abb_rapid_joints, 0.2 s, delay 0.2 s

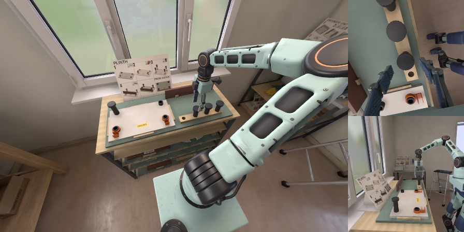R joints 81 50 80 113 -54 68 -68, 426 -178 156, 0 0 -100, -100 2 1, 71. Torso joints 426. Base. Head -17 52. Camera -8 112 675, 59 -18 -79, -30 -95 0
MoveAbsJ [80.9,49.7,79.6,112.6,-53.7,68.1,-68.1], vmax, fine, tool0;
g_MoveTo 71.0;
Set_torso [426.0];
Set_base [0.0,0.0,0.0];
Set_head [-17.4,51.9];

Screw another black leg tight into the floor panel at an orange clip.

MoveAbsJ [80.5,49.9,78.6,113.6,-54.9,66.5,-67.3], vmax, fine, tool0;
g_MoveTo 66.0;
Set_base [-0.1,-0.1,0.0];
